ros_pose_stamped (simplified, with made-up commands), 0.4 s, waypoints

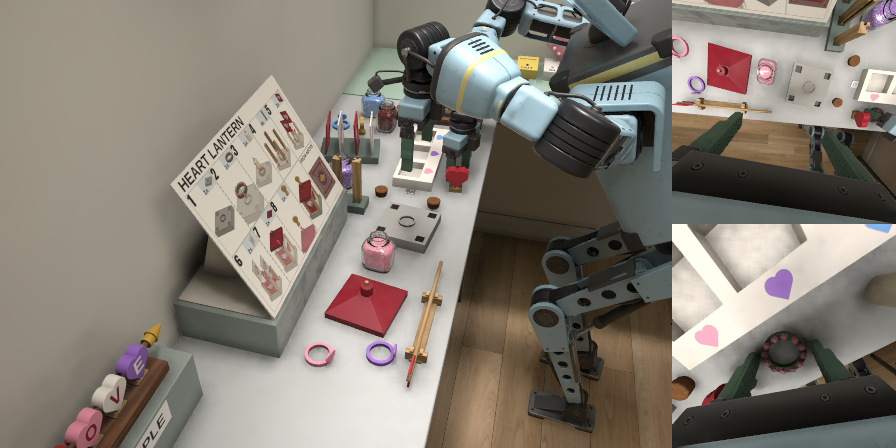R 412 89 14, 0 0 -100, -21 -98 0, 72. L 418 436 268, 0 0 -100, 0 -100 0, 110. Base. Camera 116 1428 889, 35 -71 -61, -91 -42 -3
right_pose: {position: {x: 0.4122, y: 0.0889, z: 0.0135}, orientation: {x: -0.994, y: 0.108, z: 0.002, w: 0.000}}
right_gripper: {position: 0.0720}
left_pose: {position: {x: 0.4184, y: 0.4363, z: 0.2681}, orientation: {x: -1.000, y: -0.001, z: 0.000, w: 0.000}}
left_gripper: {position: 0.1100}
base: {forward: 0.0000, left: 0.0000, turn_left: 0.000}

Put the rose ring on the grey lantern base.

right_pose: {position: {x: 0.4122, y: 0.0889, z: 0.0138}, orientation: {x: -0.994, y: 0.108, z: 0.002, w: 0.000}}
right_gripper: {position: 0.0540}
